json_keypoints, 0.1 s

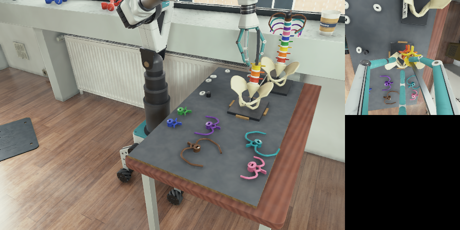R 534 -26 969, 16 -3 -99, 88 -45 15, 43, tips 0 -28 200, 24 13 199, -24 14 199. Base. Camera 816 -1170 1451, -43 71 -55, 87 50 -4
{"arm": {"points": [515.0, -22.3, 1087.0, 506.5, -11.5, 963.7, 561.7, -39.6, 973.4], "thumb": [0.0, -28.1, 199.6], "index": [24.2, 13.4, 199.4], "middle": [-23.7, 13.8, 199.5]}, "base": [0.0, 0.0, 0.000]}

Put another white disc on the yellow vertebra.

{"arm": {"points": [467.1, -28.3, 1063.5, 453.5, -18.5, 940.6, 510.6, -43.7, 948.3], "thumb": [0.0, -28.5, 198.8], "index": [23.9, 13.4, 199.4], "middle": [-23.2, 13.8, 199.4]}}
